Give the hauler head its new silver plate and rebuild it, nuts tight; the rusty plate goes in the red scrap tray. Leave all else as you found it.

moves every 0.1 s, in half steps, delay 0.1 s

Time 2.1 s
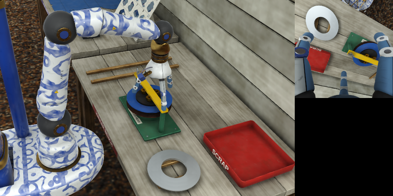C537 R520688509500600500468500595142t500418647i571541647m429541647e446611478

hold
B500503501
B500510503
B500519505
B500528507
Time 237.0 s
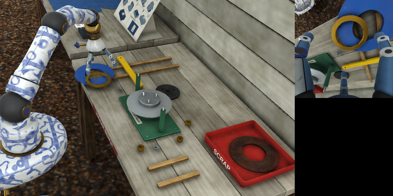C537 R451732622507600496552500585142t500418646i571541646m429541646e423645550

R499514502
hold
hold
hold
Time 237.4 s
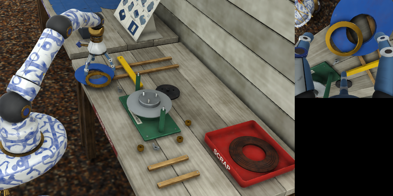C537 R450736624500600499559501581142t500418646i571541646m429541646e426648551

hold
hold
R498502499
hold
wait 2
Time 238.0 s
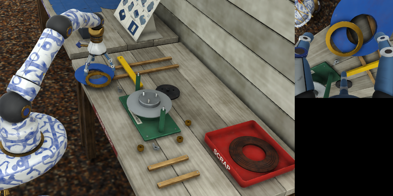C537 R450736624500600499558501581142t500418646i571541646m429541646e426648551

R503536499
R503572499502500501500
R502578501
R502560501
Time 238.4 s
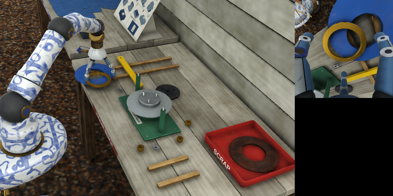C537 R450747624499600499558501581142t500418646i571541646m429541646e428652553

R500544500500500500500
R500532500
R500516500
hold
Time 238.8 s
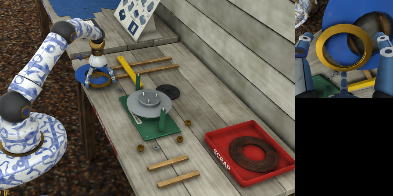C537 R451755624499600499559501581142t500418646i571541646m429541646e428656555

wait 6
Rt500506500i495497500m505497500
hold
Rt500505500i495498500m504497500
Rt500503500i496498500m504497500
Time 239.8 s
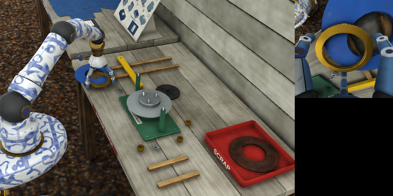C537 R451755624499600499558501581135t500425647i565538647m434538647e428656555

Rt500503500i496497500m505497500
Ri496497500
Rt500503500i501500500m500501500
Rt500503500i500501500m500501500
Rt500501500i495497501m505497501
Rt500507502i485492503m514492503
Rt500515503i478487503m522487503
Rt500517502i476486502m524487502
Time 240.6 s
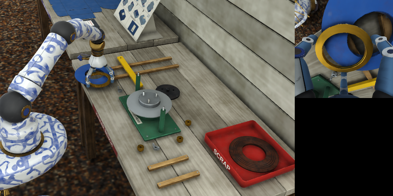C537 R451755624499600499559501581127t500428647i562536647m438535647e428656555

Rt500517502
Rm523487502
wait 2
R500484500
R500466500500502500500
R500442500500504500500
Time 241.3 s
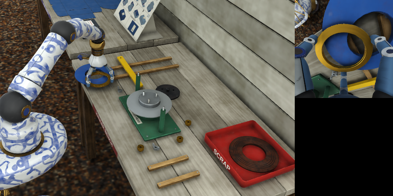C537 R451753624499600499559501581126t500429647i562535647m439535647e428655555

R500418500500504500500
R499400502500504500500
R503388499500506500500
R514388489500508500500
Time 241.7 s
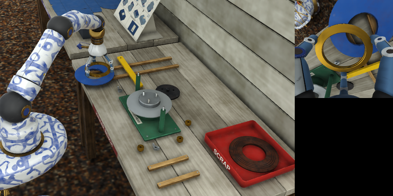C537 R451736624499600499561501579126t500429647i562535647m439535647e427649552

R531396474500510500500
R553428454500514500500
R574462437500516500500
R585486426500516500500
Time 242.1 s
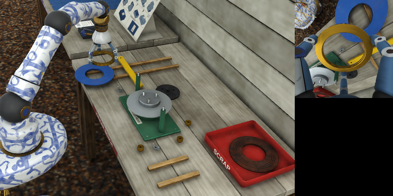C537 R461718616499600500569501573126t500429647i562535647m439535647e428639543

R587496423500516500500
R587500423498516499500
R586498424498516499500i478486502m522486502
R586498424498516499500
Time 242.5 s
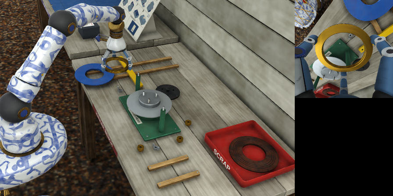C537 R477718602499600500576501565126t500429647i562535647m439535647e433636536

R586496424500516500500
R586496424500516500500
R588496425498516499500
R586498424498516499500
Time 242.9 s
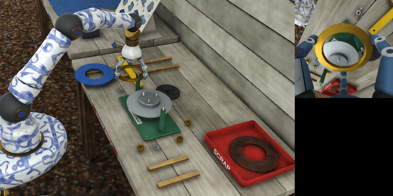C537 R496717586499600500583501556126t500429647i562535647m438535647e440636530

R583502425500516500500
R577512431500516500500
R565528441498514499500
R540542465499512497500
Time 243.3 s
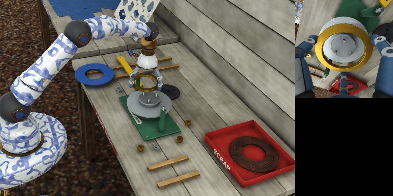C537 R514721569498600499589502545126t500429647i562535647m438535647e450641524

R514544489501508498500
R500528500
hold
hold
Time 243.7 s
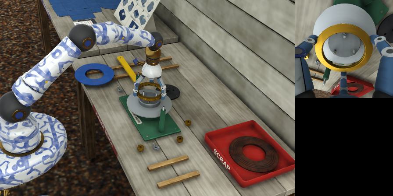C537 R517728568499600500591501541126t500429647i562535647m438535647e452643524

hold
hold
hold
R498518499
R498536499
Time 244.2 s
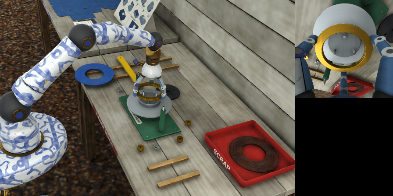C537 R516728568499600500591501541126t500429647i562535647m438535647e452643524

R500538500
R500526500
R500520500
R500518500
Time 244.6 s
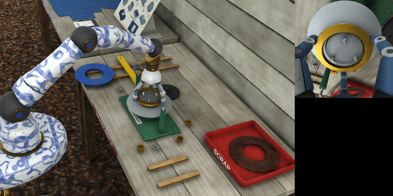C537 R516736568499600500591501541126t500429647i562535647m438535647e453645525

R500518500
R498518499
hold
R498500499m522485502
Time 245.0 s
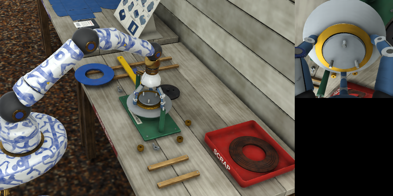C537 R516740568499600500591501542126t500429647i562535647m439535647e454647526

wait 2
R498500499t500508501i489493502m511493502
R498500499500498500500t500501500i500500501m500501500
R498498499500496500500t500499500i501500500m499501500
R500490500t500498500i501500500m499500500
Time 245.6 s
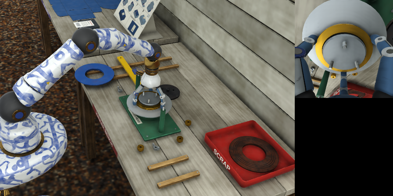C537 R516740568499600500591501542129t500428647i563536647m437536647e454647526

R500454500t500498500i501500500m499500500
R493416501498500499500t500497500i502501500m498501500
R464408512492490492500t500492500i507504500m493504500
R432422525485476485500i506504500m493504500
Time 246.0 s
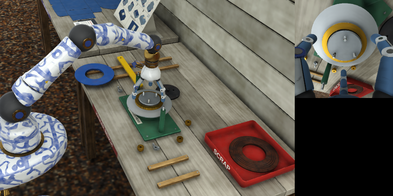C537 R515729568500600499590500544134t500424647i566537647m435537647e452643525

R407446533478464480500i504503500m496503500
R395464534472460479500
R390478536468458479500m500501500
R388482540465456480500
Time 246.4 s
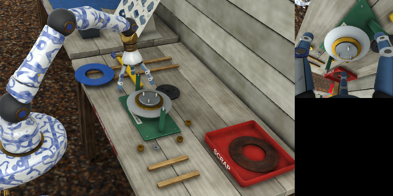C537 R496718575518597485575497566142t500418647i571541647m429540646e435631527

R388484540464458482500
R389484538463460484500
R387486537461460485500
R388488540456458485500
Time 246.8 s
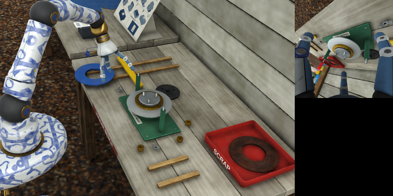C537 R473714582538587469551508585142t500418647i571541647m429541646e419627533

R389496543452454485500
R390504545449448482500
R394512547446440478500
R398518547446436474500
